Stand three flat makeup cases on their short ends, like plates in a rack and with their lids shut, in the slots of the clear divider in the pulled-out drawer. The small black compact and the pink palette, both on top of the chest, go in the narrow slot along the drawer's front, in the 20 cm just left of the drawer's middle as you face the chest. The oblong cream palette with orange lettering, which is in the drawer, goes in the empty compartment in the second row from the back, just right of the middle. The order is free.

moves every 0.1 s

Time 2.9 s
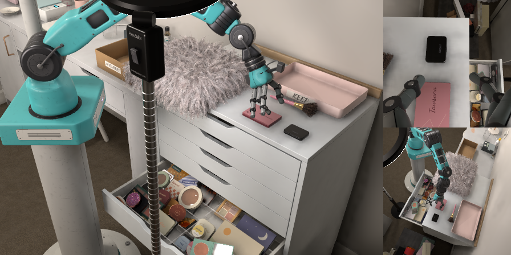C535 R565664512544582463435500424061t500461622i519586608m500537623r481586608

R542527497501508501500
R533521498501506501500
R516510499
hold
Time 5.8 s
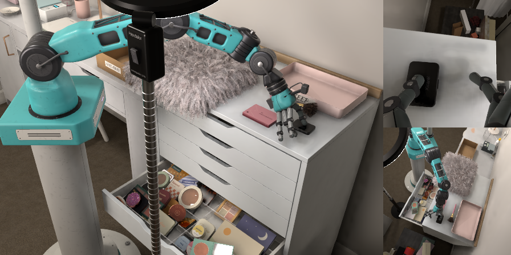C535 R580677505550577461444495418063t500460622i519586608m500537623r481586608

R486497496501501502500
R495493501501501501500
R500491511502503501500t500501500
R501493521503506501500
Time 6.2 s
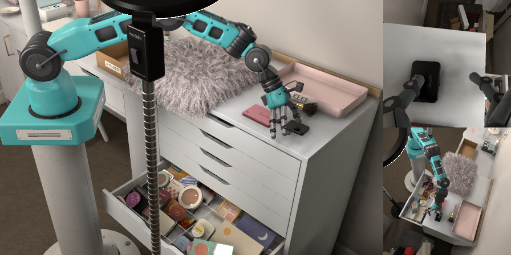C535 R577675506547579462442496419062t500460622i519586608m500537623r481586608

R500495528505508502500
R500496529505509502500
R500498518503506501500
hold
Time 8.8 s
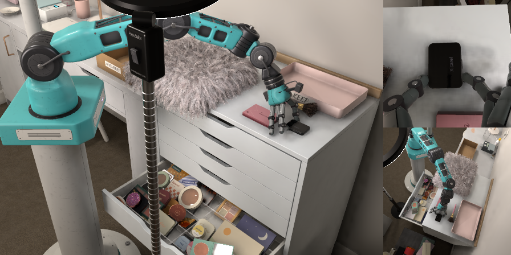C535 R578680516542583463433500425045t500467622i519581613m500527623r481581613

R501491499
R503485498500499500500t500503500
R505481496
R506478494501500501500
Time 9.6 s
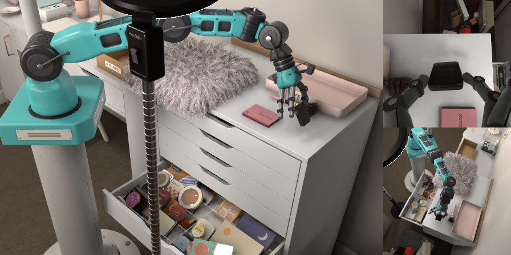C535 R582662512540585465434500425045t500467622i519579614m500527623r481579614

hold
hold
R493500496499498500500
R485499494500495500500
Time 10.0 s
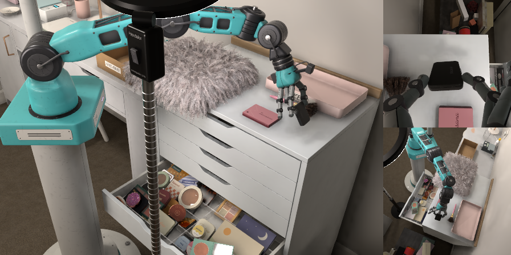C535 R580662511540585465436499423045t500467622i519579614m500527623r481579614

R481498493501494500500
R474500490500492500500
R465499487500488500500
R457498484501485501500
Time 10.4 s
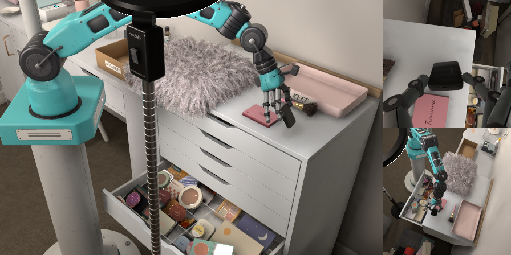C535 R567661506546585472449500414045t500467622i519579614m500527623r481579614

R452500483501484502500
R451502483501484502500
R453507485501484501500
R455513486501484502500
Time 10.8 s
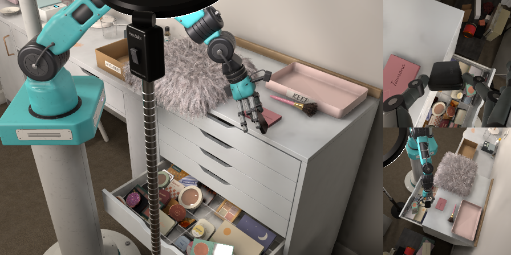C535 R546663499550585485471500404045t500467622i519579614m500527623r481579614

R459520488501484502500
R462527491501484502500
R465534493501484503500
R467538494500484504500
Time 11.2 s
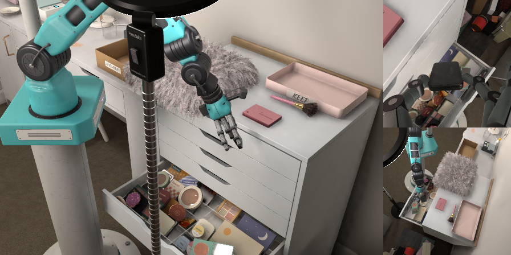C535 R529676496548587498495500400045t500467622i519579614m500527623r481579614

R468540495500484504500
R470541496500484504500
R472542497500484504500
R473544498499483505500
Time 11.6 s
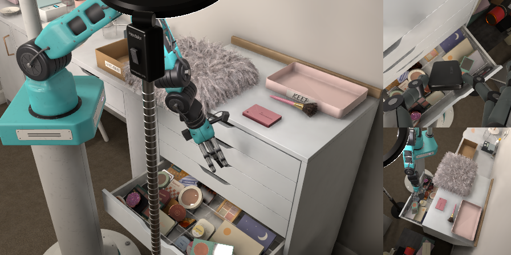C535 R516695494542590508520499402045t500467622i519579614m500527623r481579614

R474544499498483505500
R474544499498484506500
R474544499497485507500
R475544500496486507500
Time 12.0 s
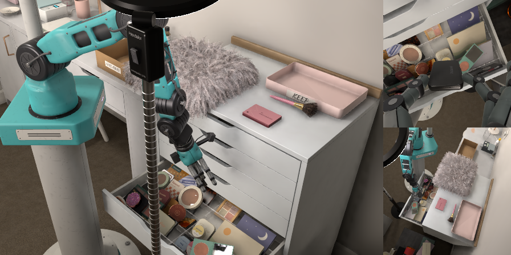C535 R504715494531594513544499410045t500467622i519579614m500527623r481579614

R475544500495487508500
R475544499493488510500
R476545499492489511500
R476544500491490511500
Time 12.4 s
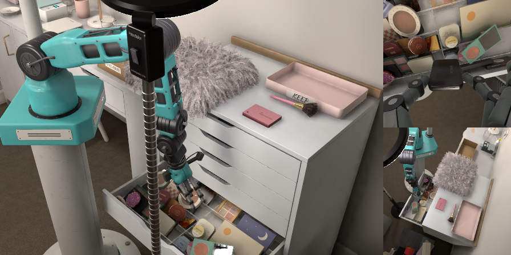C535 R493735494514599507559498420045t500467622i519579614m500527623r481579614

R475544500490490511500
R475544500490490511500
R475544500491490511500
R475544500491490512500
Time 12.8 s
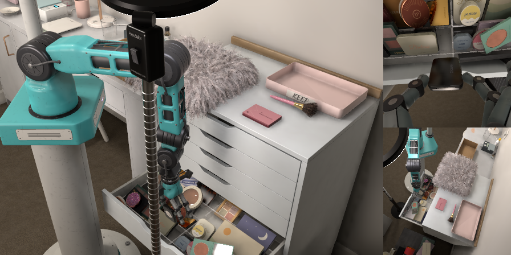C535 R482755494496600494572498430045t500467622i519579614m500527623r481579614

R475544500490490511500
R481536500492492509500
R490517500496496505500
hold
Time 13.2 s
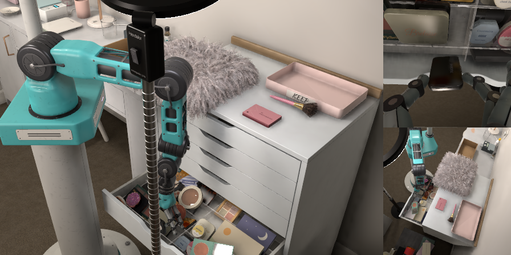C535 R475767493487598484578501438045t500467622i519579614m500527623r481579614

hold
hold
R500507500498500500500
R500515500497500501500
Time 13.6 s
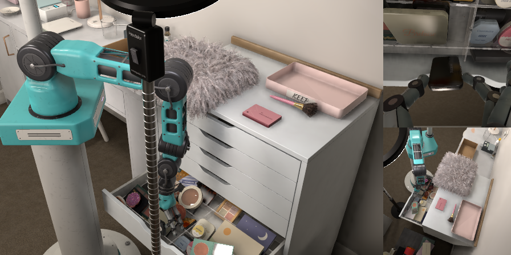C535 R475770493486597482578500438045t500467622i519579614m500527623r481579614

R499520501498500502500
R499523500
R500523500
R500520500
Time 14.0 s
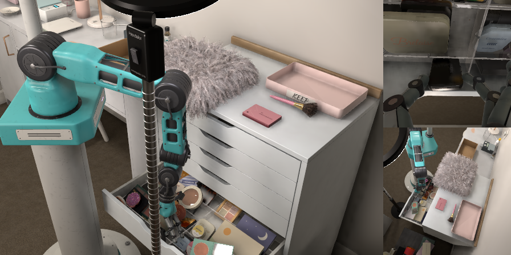C535 R475779493485597481578500437045t500467622i519579614m500527623r481579614

R500515500
R500510500
R500505500
hold
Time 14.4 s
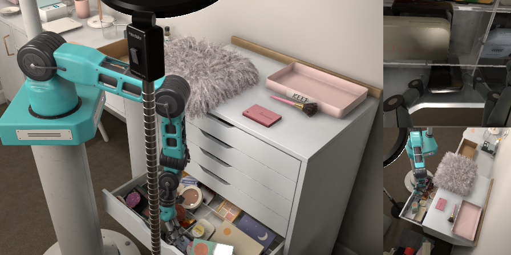C535 R475783493485597481578500437045t500467622i519579614m500527623r481579614

hold
Rt500502500m500497500
R500499500t500501500m500499500
Rt500499500m500501500
hold
Rt500499500m500501500
Rt500498500m500501500
Rt500496500m500503500
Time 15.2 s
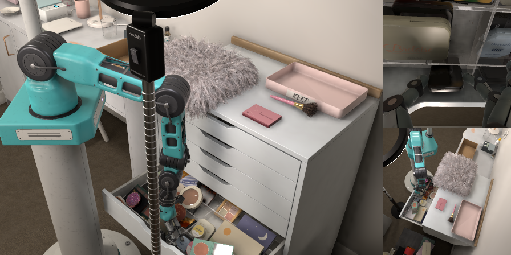C535 R475783493485597481578500437048t500465622i519579614m500528623r481579614

Rt500493500i500502498m500509500r500502498
R500496500t500491500i500505497m500512500r500505497
R500491500t500489500m500513500
R500487501t500488500i500504497m500513500r500504497
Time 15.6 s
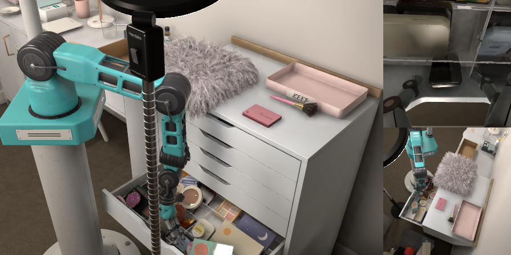C535 R475780493485597481578500437069t500456622i519584610m500541623r481584610

R499485502501500499500t500487500i500502498m500512500r500502498
R500487506503501497500t500489500m500512500
R500489510506502495500t500489500m500512500
R499492514509503493500t500489500i500502498m500512500r500502498
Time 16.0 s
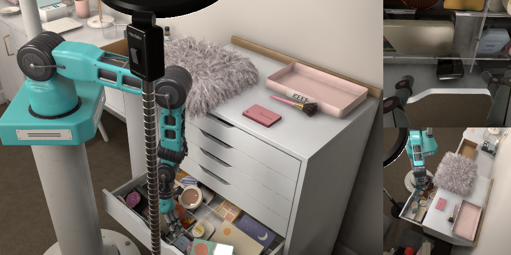C535 R474774497491599488577500436097t500444622i519583612m500556623r481583612

R499494517511503492500m500509500
R499495518511504491500t500494500i500502498r500502498
R499495519512504491500i500502498r500502498
R498496519512504490500i500504496r500504496
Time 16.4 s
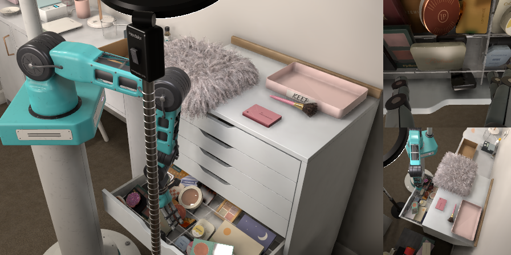C535 R474772506504600505573501432106t500436622i519581613m500563623r481581613

R499496518511504491500
R499497511507502495500
R500499503503500498500
R500500500
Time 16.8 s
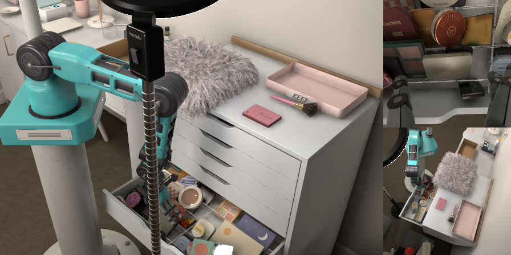C535 R474771510511598514571502430106t500436622i519582612m500563623r481582612

hold
R500502500
R500508499
R499515499
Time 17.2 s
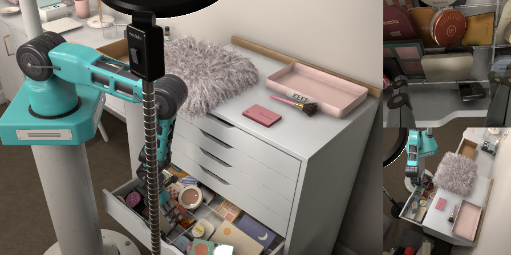C535 R474774509511598514571502430106t500436622i519582612m500563623r481582612

R499521499500501500500
R499523499
R499521499
R500518500
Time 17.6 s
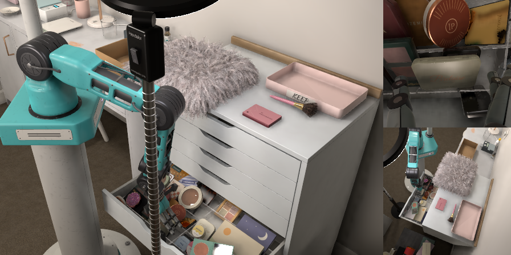C535 R474783509511598514571502429106t500436622i519582612m500563623r481582612

R500514500
R500510500
R500505500
hold
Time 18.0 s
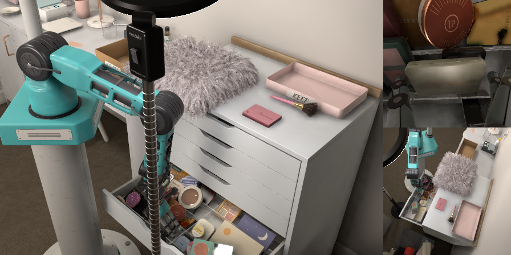C535 R474786509511598514571502429106t500435622i519582612m500563623r481582612

R500501500500500500500t500501500
hold
hold
Rt500503500m500498500
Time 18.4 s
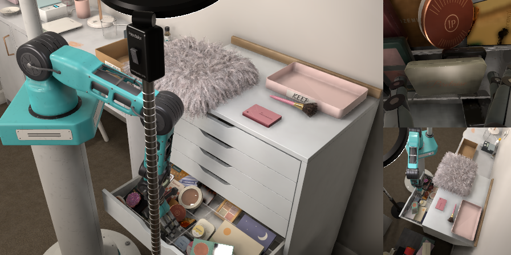C535 R474787509511598514571502429106t500435621i519582612m500563623r481582612

Rt500506500m500495500
Rt500509500m500492499
Rt500512500m500490499
Rt500506502m500497501
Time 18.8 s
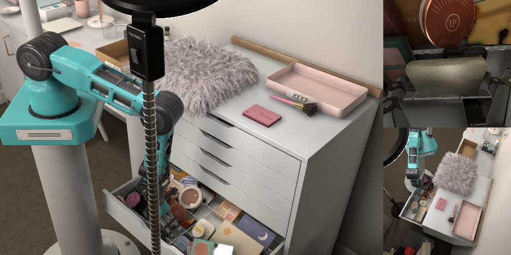C535 R473787509510598514571503430098t500440621i519582612m500553623r481582612

Rt500510503i500502498m500492502r500502498
Rt500513503i500499501m500487502r500499501
Ri500496503r500496503
Ri500496503r500496503
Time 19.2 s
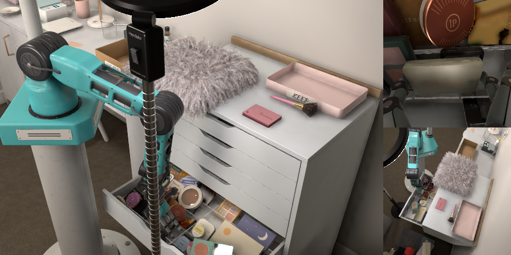C535 R473786509510598515571503430092t500442621i519578615m500549624r481578615

Ri500496503r500496503
R501501500t500512502i500496503m500490501r500496503
R502497500
R502492501t500512502m500489501
R502487502
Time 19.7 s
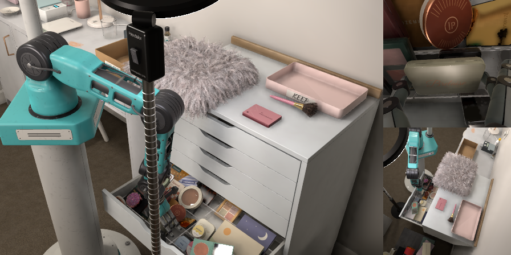C535 R474785509511598514571502429091t500445622i519575618m500551624r481575618

R504482502m500486501
R506478502
R506475503
R508473503
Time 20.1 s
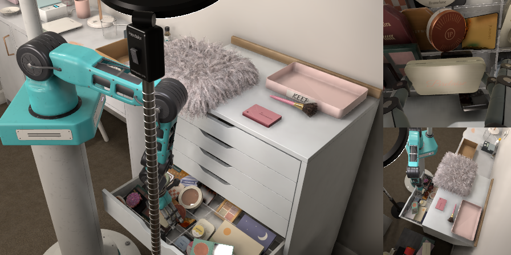C535 R476775510511598514571502429091t500445622i519575618m500551624r481574618

R509473503
R506483502
hold
hold
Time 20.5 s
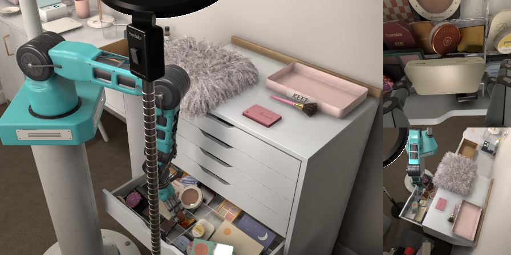C535 R479768511511598514571502429091t500445622i519575618m500551624r481574618

hold
R505488498501504498500t500508501m500488501
R511475495502508496500m500489501
R517464493503512494500t500507501
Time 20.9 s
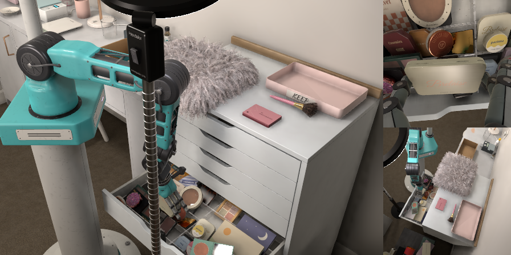C535 R482761510516598515565501424091t500445622i519574618m500551624r481574618

R520458493504514493500m500490501
R521456492504515493500t500506501i500501499r500501499
R521455492503515492500
R521455492503515492500
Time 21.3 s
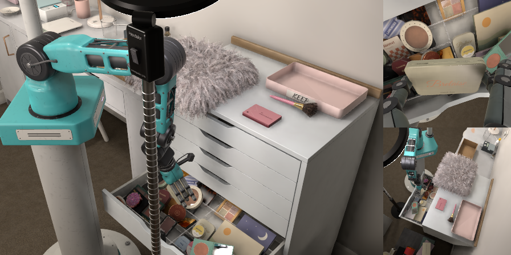C535 R491740506531594514545498411092t500445621i519573619m500551624r481573619

R521455492504515493500
R522455493503515494500
R523455494502515494500
R523456494502514496500
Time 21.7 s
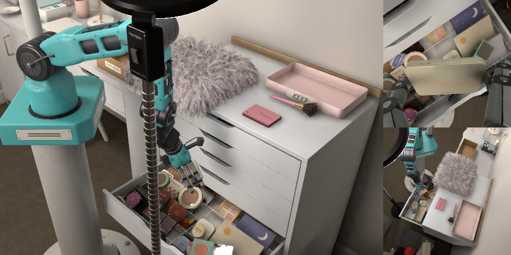C535 R501720503543590510523499403092t500445621i519572619m500551624r481572619

R524457494501514497500
R525457495501515498500
R525456496501515498500
R525456495500514498500
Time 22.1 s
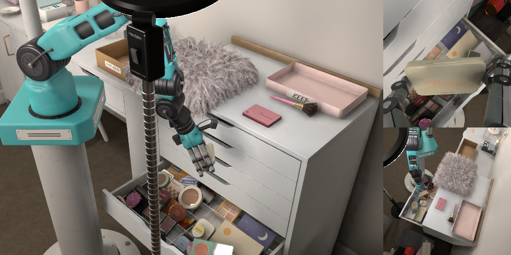C535 R512701501547588501501501400092t500445621i519572619m500551624r481572619

R526457496500514499500
R528458497500515499500
R531460498500516499500
R534462500500517500500
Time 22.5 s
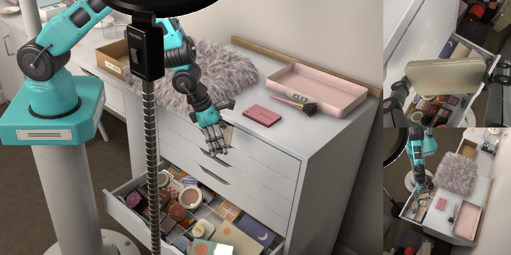C535 R525682499547588491477502403092t500445621i519572619m500551623r481572619

R536464501500517500500
R537467503500517500500
R538473504500517501500
R542482508500517502500
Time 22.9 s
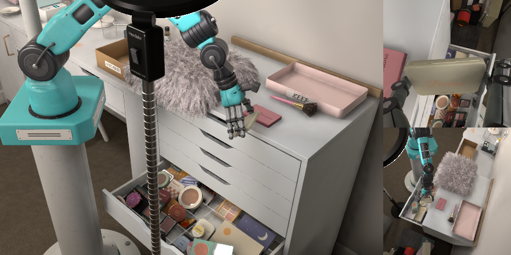C535 R542669501542588479453502412092t500445621i519572619m500551623r481572619

R545491511500517502500
R547498513500517502500
R547503513501517502500
R543507513501515501500
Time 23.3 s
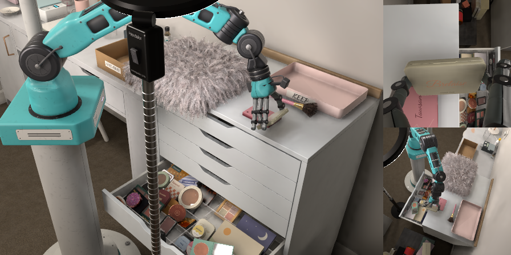C535 R563669506532590471431501427092t500445621i519572619m500551624r481572619

R538508511500512501500
R529510506500509501500
R521513502500506500500
R513514498500503499500
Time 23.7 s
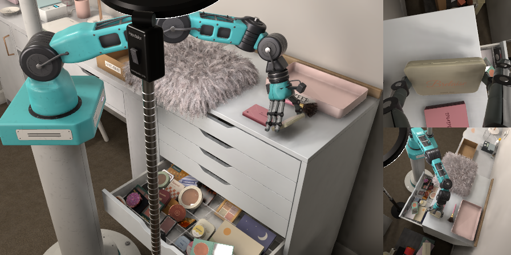C535 R574674508526591468423500436092t500445621i519572619m500551624r481572619

R507515497
R504513496
R503512498
R502507499
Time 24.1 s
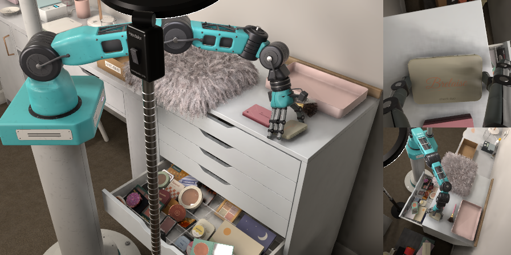C535 R575680507527591468423500437092t500445621i519572619m500551623r481572619

hold
hold
Rt500504501m500491501r500499500
R501499500t500502501i500502499m500497501r500501499
Rt500499500i500501500m500501500r500501500
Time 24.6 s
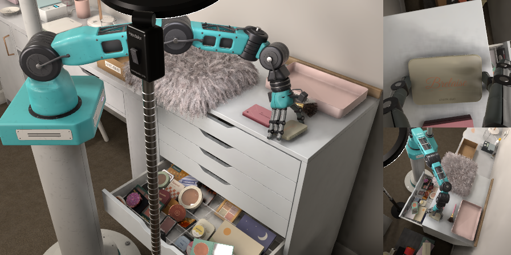C535 R575679507527591467423500437092t500444621i519572619m500551624r481571620

hold
R500500500t500499500m500501500
Rt500499500i500499500m500501500r500499501
Rt500497500i500501499m500504500r500499500
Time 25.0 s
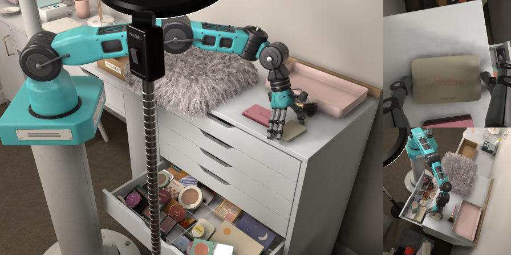C535 R575679507527591468423500436096t500443621i519572619m500553623r481572619

Rt500495500i500505497m500506500r500505497
R500496500t500497501i500509494r500507495
R500491500i500510493m500503500r500513491
R499487502i500505496r500508494
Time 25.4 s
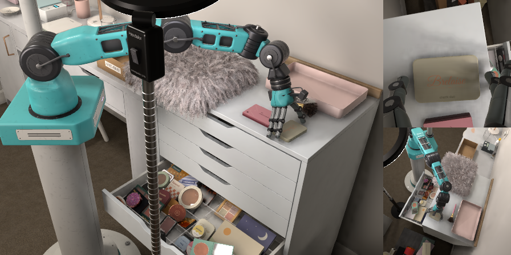C535 R575678507527591467423500437106t500439622i519579615m500559623r481576617

R497486504r500510492
R491488510499499499500i500504496
R485493517498498498500i500505496
R480495523497497498500
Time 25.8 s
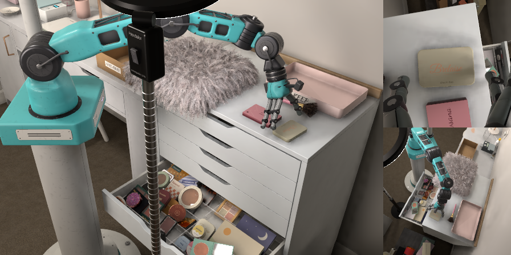C535 R572673511529590467424501435106t500439622i519583611m500560623r481584611

R476498526497497498500r500503497
R474498528497497497500i500501499r500502498
R474499528497497497500r500502498
R474499528497497498500r500503497
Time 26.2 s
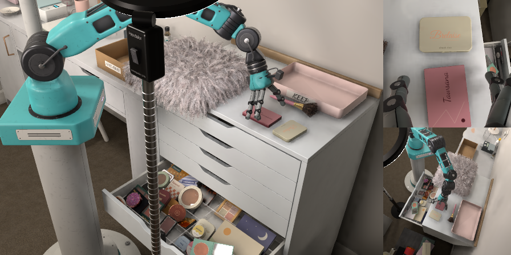C535 R561672524535587464427501432106t500439622i519586609m500560623r481584610

R474499528497498498500
R474499529497498497500
R476500526497497498500
R486500515498498499500r500502498
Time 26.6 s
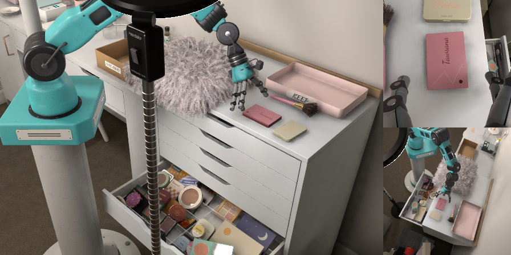C535 R549672536539583461430500429106t500439622i519585610m500560623r481584610

R496500505
hold
R500500500
R500501500t500501500m500499500
R501506499t500505500m500495500
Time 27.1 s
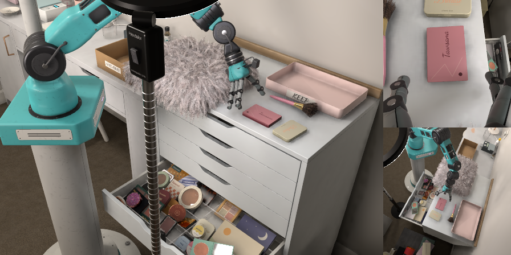C535 R548672537540583461430500428105t500439622i519585610m500559623r481584611

R502512498t500508500m500492500
R503516498t500504500m500496500
R503517498t500502499m500496499
R502515498t500502499m500497499
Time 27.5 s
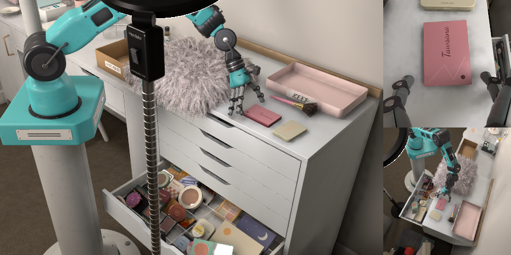C535 R549678536540583461430500428093t500445622i519585610m500553623r481584611

R501510499m500497500
R501505500t500503500
R500502500t500503501i500501499m500493501r500502498
Rt500507502i500499501m500486501r500499500
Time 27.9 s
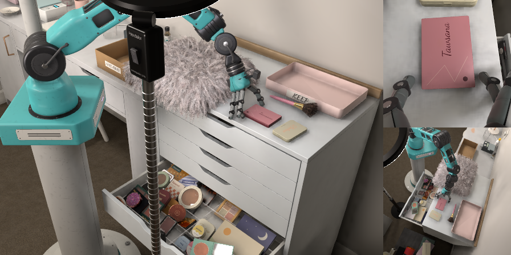C535 R550680536540583461430501428088t500447622i519585610m500550623r481584611

Rt500509502i500496504m500484501r500497503
Rt500508501i500494505r500495504
R500502499t500507500i500494505m500492500r500496503
R500501499t500507500m500494500
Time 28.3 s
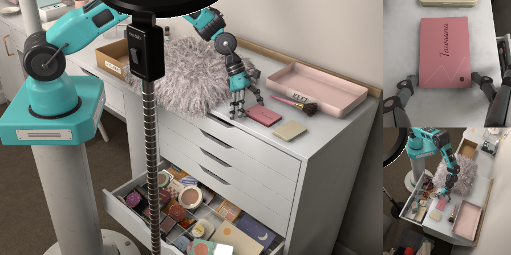C535 R550680536540583461430500428072t500451623i519580614m500538624r481580614

Rm500495499
R500501500m500497499
Rt500506499i500501499m500496499r500499500
Ri500502498m500495500r500500499
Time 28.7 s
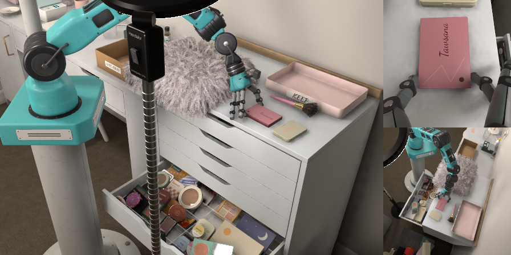C535 R550680536540583461430500428069t500454622i519577616m500538623r481579614

Rr500499500
Rt500505500m500494500r500497502
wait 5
R500500500
R501496500
